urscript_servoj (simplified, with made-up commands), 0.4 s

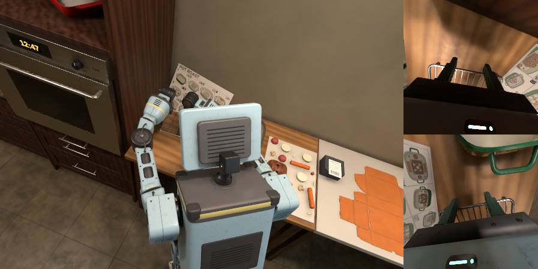R joints 116 -6 -70 47 74 -108 -12, 599 9 995, -4 -7 -100, -88 47 0, 61. L joints 124 11 -88 46 87 -96 -83, 673 151 999, 6 9 -99, 88 -47 1, 60. Torso joints 401. Base. Camera -283 313 2081, 58 -26 -77, -23 -96 15
right: servoj([2.0263, -0.1018, -1.2144, 0.8157, 1.2879, -1.8933, -0.2024])
right: rq_move(114)
left: servoj([2.1583, 0.1901, -1.5427, 0.8068, 1.5110, -1.6842, -1.4506])
left: rq_move(116)
set_torso([0.401])
set_base([0.000, 0.000, 0.0000])

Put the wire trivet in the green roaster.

right: servoj([2.0895, 0.1620, -1.3713, 1.2144, 1.5183, -1.8286, -0.3328])
right: rq_move(115)
left: servoj([2.1687, 0.2864, -1.5103, 1.2494, 1.5972, -1.7469, -0.8007])
set_torso([0.402])
set_base([0.000, 0.000, -0.0002])
